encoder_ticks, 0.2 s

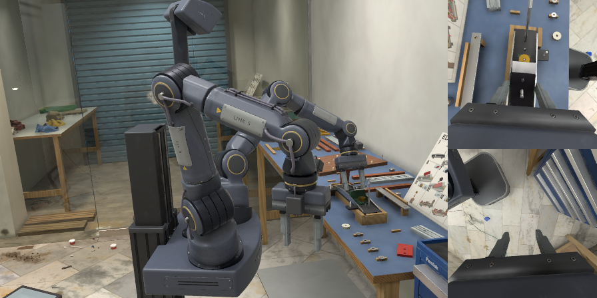R joints 49 -9 22 108 -16 71 -93, 300 -398 1088, 1 -1 -100, 94 -34 1, 55. L joints 33 36 9 78 2 62 -104, 515 368 940, 11 -42 -90, -97 -25 0, 55. Torso joints 533. Base. Camera 286 -1227 1499, -16 96 -24, 99 15 -6
2603,1946,2293,3278,1870,2854,986,55,2428,2463,2153,2937,2069,2754,870,55,533,0,0,2048

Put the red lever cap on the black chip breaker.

2603,1945,2293,3278,1870,2854,986,55,2429,2447,2155,2927,2069,2779,869,55,533,0,0,2048
